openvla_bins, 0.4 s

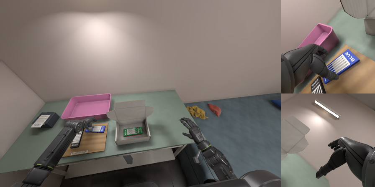R 262 209 582, -37 -13 92, -23 -94 -23, 81, tips 13 -10 103, 18 89 104, 3 90 105, -11 90 102, -24 88 86. L -368 252 728, 0 73 68, -2 68 -73, 68, tips 13 1 105, 18 -80 105, 3 -80 105, -10 -80 102, -23 -81 89. Base. Head -9 43. Camera 757, 0 -73 -68

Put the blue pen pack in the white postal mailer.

128 128 128 128 128 128 255 128 128 128 128 128 128 128 128 128 128 128 128 128 128 128 128 135 134 128 128 128 216 128 128 128 128 128 128 128 128 128 128 128 128 128 128 128 128 128 128 128 128
